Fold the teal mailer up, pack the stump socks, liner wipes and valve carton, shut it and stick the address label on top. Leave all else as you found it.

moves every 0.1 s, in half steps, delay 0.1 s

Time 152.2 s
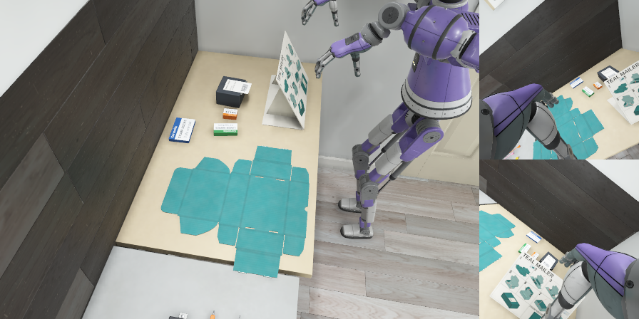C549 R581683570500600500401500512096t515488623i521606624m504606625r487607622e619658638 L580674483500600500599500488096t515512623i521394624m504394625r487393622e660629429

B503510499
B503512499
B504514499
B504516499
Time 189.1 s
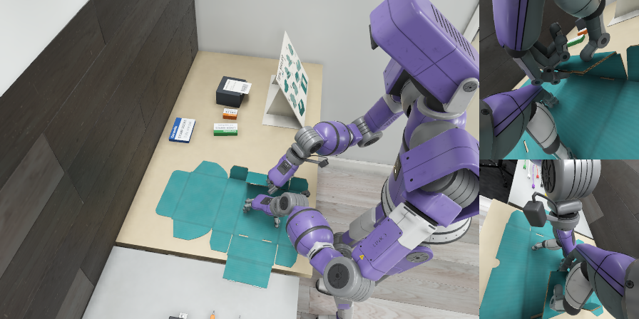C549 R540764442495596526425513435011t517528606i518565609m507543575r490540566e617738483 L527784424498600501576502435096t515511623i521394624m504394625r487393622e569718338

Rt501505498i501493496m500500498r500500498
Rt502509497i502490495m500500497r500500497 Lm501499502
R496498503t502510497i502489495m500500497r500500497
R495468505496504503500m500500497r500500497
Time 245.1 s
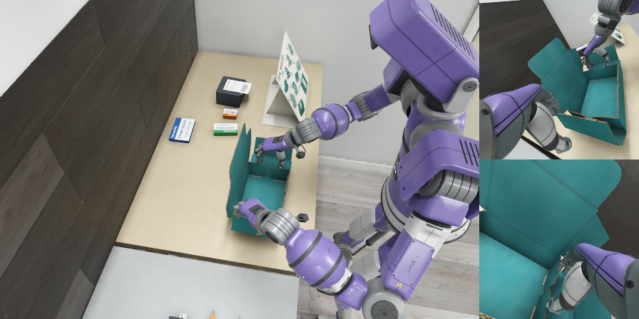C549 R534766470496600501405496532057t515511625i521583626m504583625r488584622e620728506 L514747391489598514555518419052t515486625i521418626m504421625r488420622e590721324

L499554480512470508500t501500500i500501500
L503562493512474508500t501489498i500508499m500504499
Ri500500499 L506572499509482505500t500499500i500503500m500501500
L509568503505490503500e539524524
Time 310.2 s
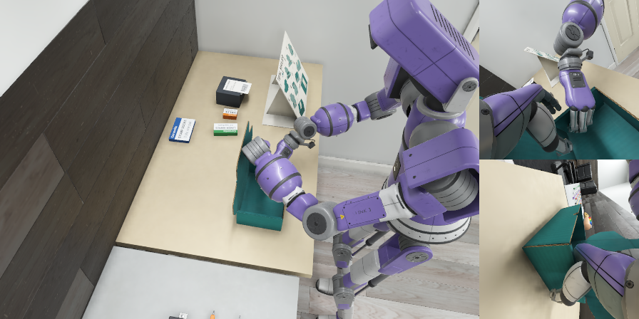C549 R530780474436574519473502404025t515527624i521567625m504567625r488567622e635728508 L525760465493599508475506403062t515492625i521415626m504414625r487414622e562718380

R502480500 L514466429500496500500
R506444497t500492500i500508500m500508500r500508500 L513472412500484498500
R511414496t500487500i500512500m500513500r500512500 L513488410499474494500
R518412497495506495500t500484500i500516500m500516500r500512500 L512500415497470494500
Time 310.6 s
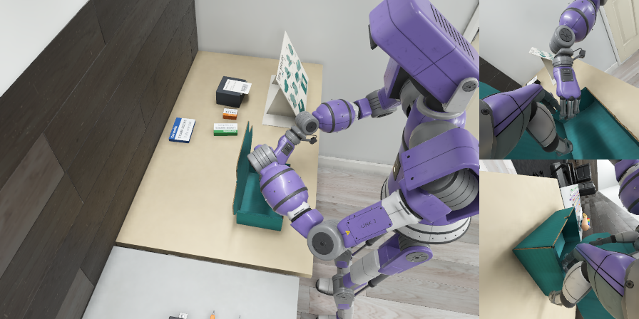C549 R531768474436574519473502404042t515519624i521576625m504576625r488576622e636726510 L527754448493600507486506401062t515492625i521415626m504414625r487414622e565722362

R525432494491512485500t500484500i500515500m500515500r500515500 L508500417497468494500
R532454486486518480500e508508488 L507502412497466494500
R537476481484522476500 L507502413497466494500
R541488479484522476500 L508502415497466494500
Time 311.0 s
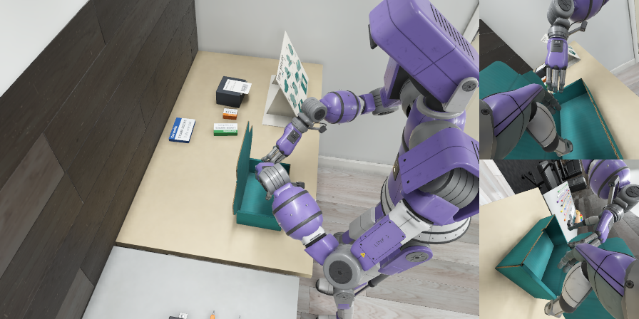C549 R538757471449584519461497408072t515503624i521590625m504590625r488590622e638727509 L529754429496600504512504401062t515492625i521415626m504414625r487414622e574725345

R541492481484522476500 L508500415499468496500
R543496480483524474500 L507502413499468496500
R543496478483524474500 L507500413497466494500
R545496478483522474500 L507502413497466494500
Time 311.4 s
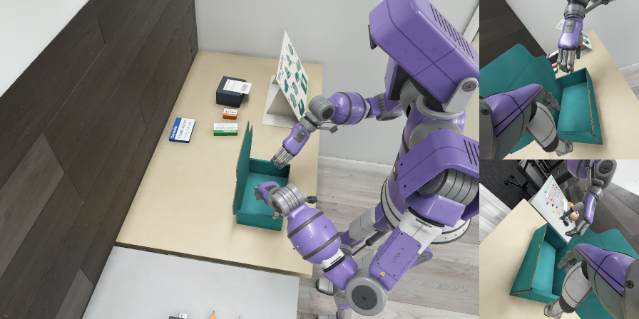C549 R549756466469594515445495417073t515503624i521591625m504590625r488591622e642729505 L531754410498600502537502407062t515492625i521415626m504414625r487414622e584723330

R543494480484522476500e514512475 L507502422497470496500
R544496482484522476500e516512473 L504500451498482498500
R544496482485522474500
R542496483485522474500 L500502500
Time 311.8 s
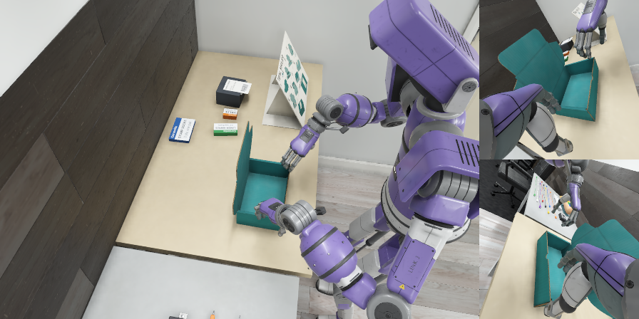C549 R559755462488599507431497428073t515503624i521591625m504590625r488591622e645732500 L532754398499600501550501414062t515492625i521415626m504414625r487414622e590720322

R540496483484522476500 L500502502500500498500
R526498487489514486500
hold
hold
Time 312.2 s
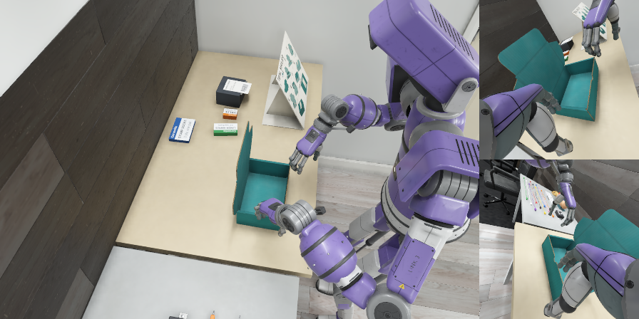C549 R565754459500600500423500436073t515503624i521591625m504590625r488591622e647732497 L532754399500600501550501414062t515492625i521415626m504414625r487414622e590720322

hold
hold
hold
R500498500 L498498500
hold
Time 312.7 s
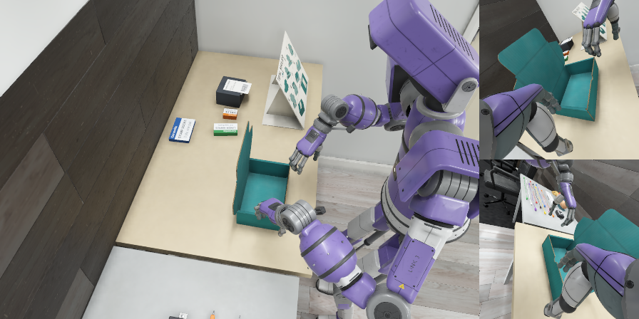C549 R565754459500600500423500436073t515503624i521591625m504590625r488591622e647732498 L532754399500600501550500414062t515492625i521415626m504414625r487414622e590720322

R498498500
hold
hold
B500500501
B504497511
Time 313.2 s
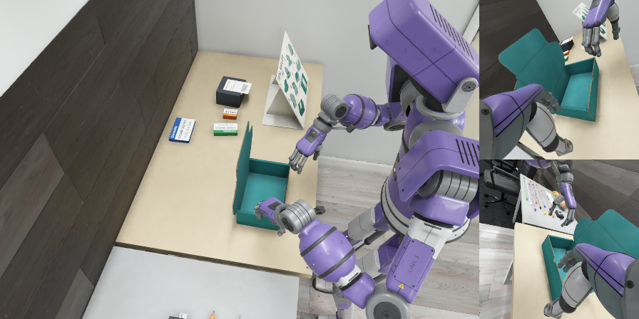C549 R565754459500600500423500436073t515503624i521591625m504590625r488591622e647733498 L532754399500600501550500414062t515492625i521415626m504414625r487414622e590720322

B510492529
B516489544
R497502504 B518488548
B516489542
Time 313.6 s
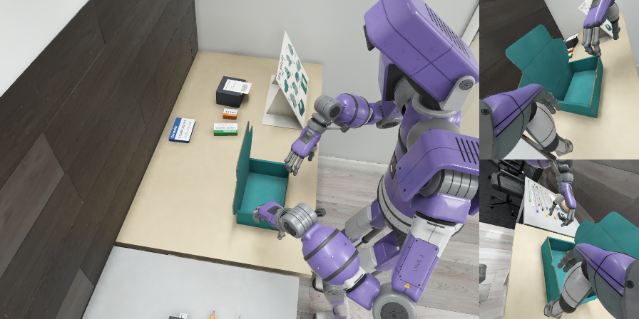C549 R557754457500600500430500429073t515503624i521591625m504590625r488591622e632733504 L530754394500600501558500419062t515492625i521415626m504414625r487414622e596720324

B509493526
hold
B500500500
B500500501
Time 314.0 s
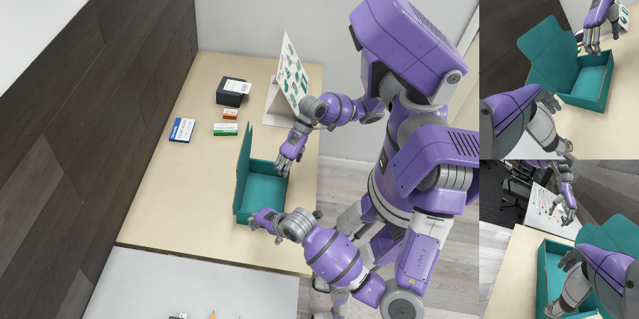C549 R551754455500600500435500424073t515503624i521591625m504590625r488591622e626733506 L528754390500600501563500423062t515492625i521415626m504414625r487414622e598720324

B501499504
B502499506
B503498508
B504498509
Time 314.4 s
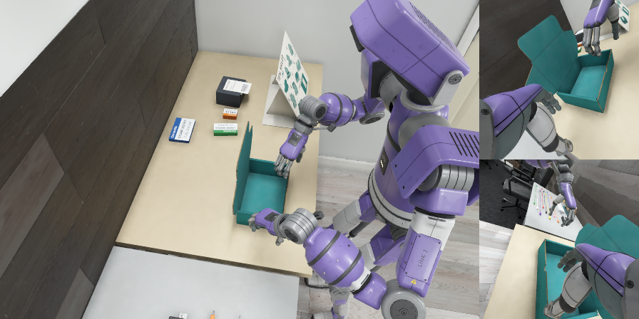C549 R550754455500600500436500423073t515503624i521591625m504590625r488591622e624733507 L528754390500600501564500424062t515492625i521415626m504414625r487414622e599720325

B504497510
L500500500 B504497511
B504497513
B505496514
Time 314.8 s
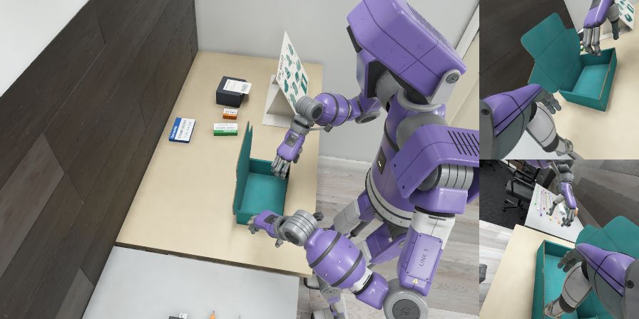C549 R548754454500600500438500421073t515503624i521591625m504590625r488591622e619733508 L527754388500600501567500426062t515492625i521415626m504414625r487414622e600720325

B505496514
B505496515
B506496516
B506496516
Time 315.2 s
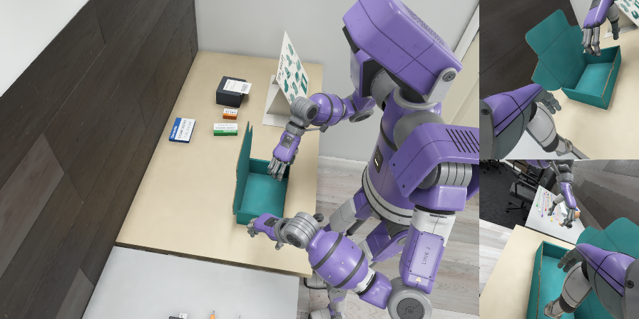C549 R544754452500600500442500419073t515503624i521591625m504590625r488591622e613733510 L527754385500600501570500429062t515492625i521415626m504414625r487414622e603720326

B506496516
B506495517
B506495517
B506496518
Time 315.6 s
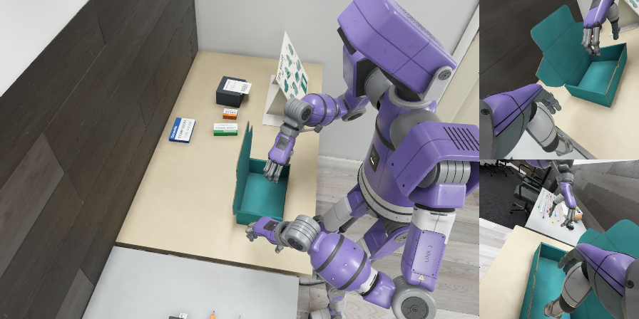C549 R540754450500600500446500416073t515503624i521591625m504590625r488591622e606733511 L526754382500600501574500432062t515492625i521415626m504414625r487414622e605720327

B506496518
B506495518
B506495516
B506496516
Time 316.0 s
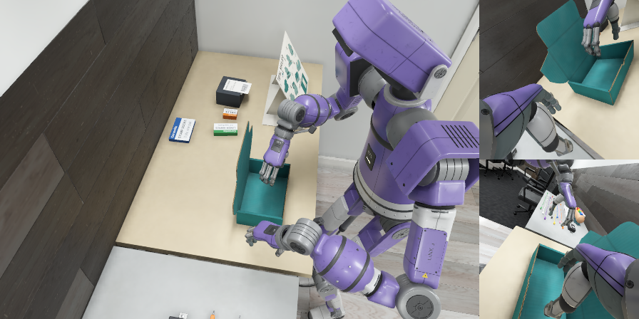C549 R536754447500600500451500413073t515503624i521591625m504590625r488591622e598733513 L526754379500600501577501437062t515492625i521415626m504414625r487414622e607720328

B506496516
B505496515
B505496514
B505497513
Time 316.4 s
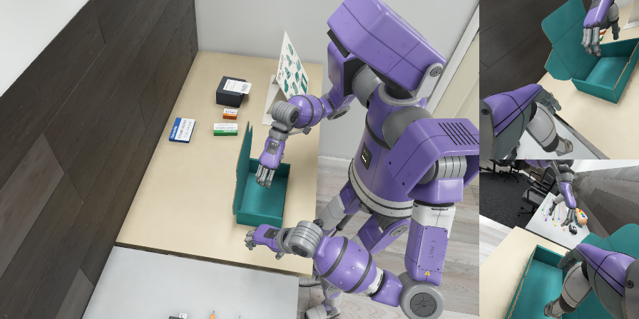C549 R532754445500600500455500411073t515503624i521591625m504590625r488591622e592733513 L526754377500600501580500440062t515492625i521415626m504414625r487414622e609720330

B504497512
B504497511
B503497510
B503498508
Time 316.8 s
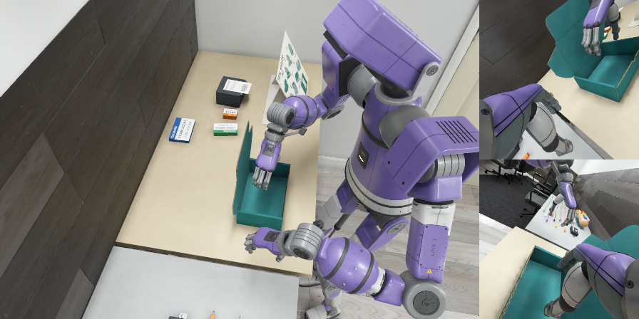C549 R530754443500600500458500409073t515503624i521591625m504590625r488591622e587733513 L526754375500600501582500443062t515492625i521415626m504414625r487414622e611720331

B503498507
B502499505
B501499504
B501499503
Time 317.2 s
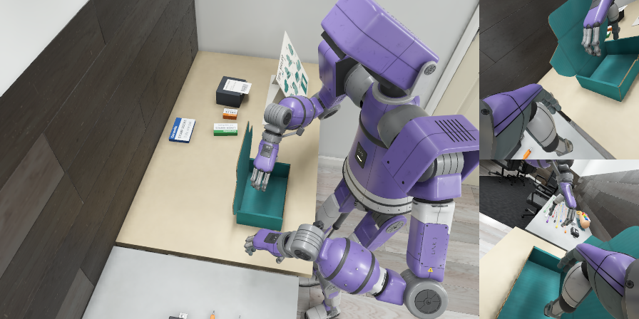C549 R528754442500600500460500408073t515503624i521591625m504590625r488591622e585733513 L525754373500600501583500445062t515492625i521415626m504414625r487414622e612720331

hold
hold
hold
hold
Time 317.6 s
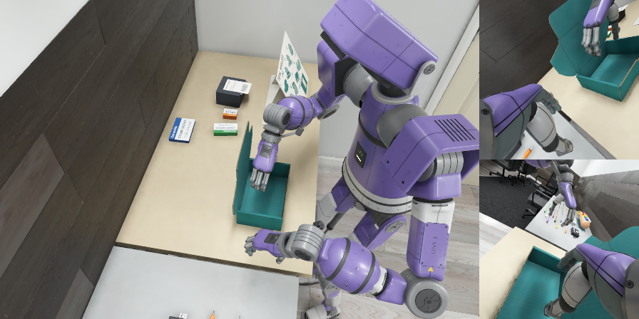C549 R528754442500600500460500408073t515503624i521591625m504590625r488591622e584733513 L525754373500600501584500445062t515492625i521415626m504414625r487414622e612720331

hold
hold
hold
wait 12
Re489490516
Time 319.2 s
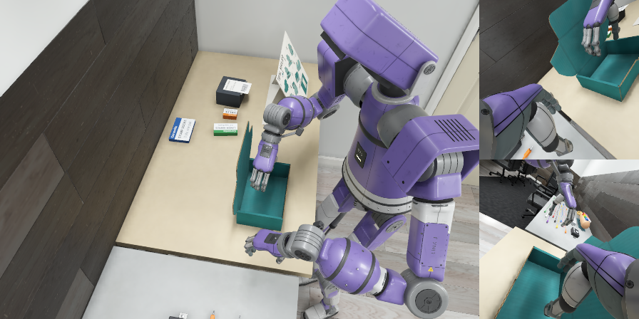C549 R528754442500600500460500408073t515503624i521591625m504590625r488591622e584733513 L525754373500600501584500445062t515492625i521415626m504414625r487414622e612720331

Re467470547
Re448452568
Re442444568
Re440440559
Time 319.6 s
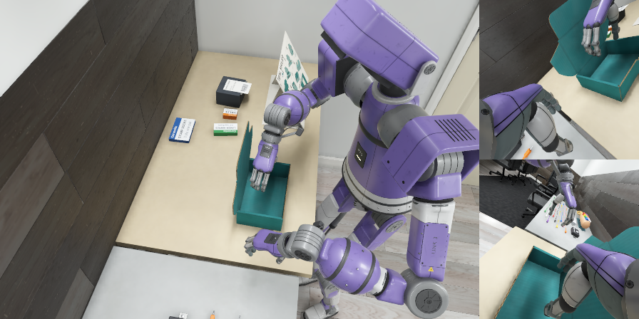C549 R528754442500600500460500408073t515503624i521591625m504590625r488591622e574723526 L525754373500600501584500445062t515492625i521415626m504414625r487414622e612720331

Re441440549
Re442438541
Re444438533
Re451442525
